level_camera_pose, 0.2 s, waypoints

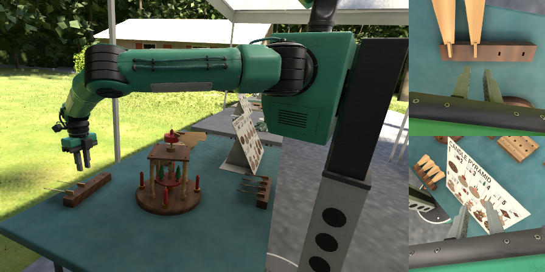R 388 88 1319, -51 78 -35, -57 -1 82, 28. L -427 391 750, 6 100 -2, 39 0 92, 22. Base. Camera 515, 2 30 95, 100 -8 0
R597522580449578465443499582028 L393598437506600498539500592022 B500500500

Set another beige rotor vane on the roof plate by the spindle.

L389605437505600499524500597022
